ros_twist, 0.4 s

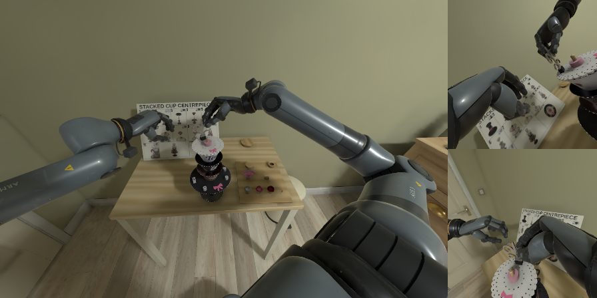R 521 -250 1064, 11 76 -64, 99 -3 13, 0, tips 16 40 122, 24 53 124, 6 52 124, -14 43 56. L 599 -130 1023, 29 -50 -82, -40 71 -58, 19, tips 17 -29 123, 25 -65 124, 6 -65 124, -13 -40 67. Base. Head -34 39. Camera 121 -48 1305, 65 -44 -62, -56 -83 0

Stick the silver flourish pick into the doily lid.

right_twist: {linear: {x: 0.001, y: -0.001, z: 0.000}, angular: {x: 0.00, y: 0.00, z: 0.00}}
right_gripper: {position: 0.000}
right_thumb: {thumb_x: -0.016, thumb_y: -0.088, thumb_z: 0.049}
right_index: {index_x: 0.005, index_y: 0.050, index_z: 0.026}
right_middle: {middle_x: 0.000, middle_y: 0.049, middle_z: 0.030}
right_ring: {ring_x: 0.000, ring_y: 0.000, ring_z: 0.000}
left_twist: {linear: {x: 0.000, y: 0.000, z: 0.000}, angular: {x: 0.00, y: 0.00, z: 0.00}}
left_gripper: {position: 0.019}
left_thumb: {thumb_x: 0.000, thumb_y: 0.000, thumb_z: 0.000}
left_index: {index_x: 0.000, index_y: 0.000, index_z: 0.000}
left_middle: {middle_x: 0.000, middle_y: 0.000, middle_z: 0.000}
left_ring: {ring_x: 0.000, ring_y: 0.000, ring_z: 0.000}
cmd_vel: {linear: {x: 0.000, y: 0.000}, angular: {z: 0.000}}
head: {pan: 0.00, tilt: 0.00}
